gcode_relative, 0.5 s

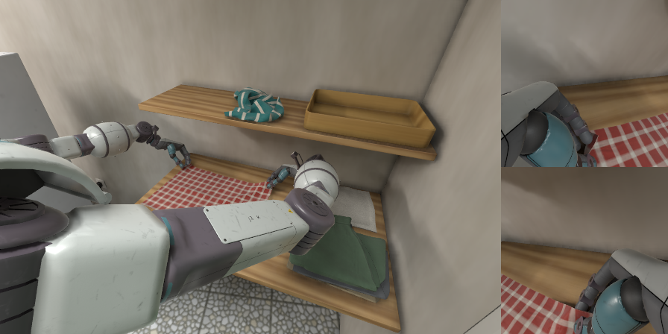R 870 -272 814, -35 66 -67, 94 25 -25, 4, tips 21 46 153, 30 70 154, 6 70 154. L 872 189 813, -34 -66 -67, -94 24 25, 17, tips 21 -40 153, 29 -77 155, 6 -77 155. Base. Camera 24 -452 1504, 78 26 -57, 33 -94 2

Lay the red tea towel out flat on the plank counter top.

T1 G91 G1 X24.6 Y-3.1 Z1.8 A-2.0 B-10.8 C-9.8 S16.2
T1 M100 (thumb) -0.2 -3.5 0.1
T1 M100 (index) 0.0 4.2 0.0
T1 M100 (middle) 0.0 4.6 0.7
T2 G91 G1 X25.1 Y4.0 Z2.8 A1.8 B-10.4 C9.9 S24.3
T2 M100 (thumb) -0.1 0.8 -0.1
T2 M100 (index) 0.3 -0.8 0.0
T2 M100 (middle) 0.0 -0.5 -0.3
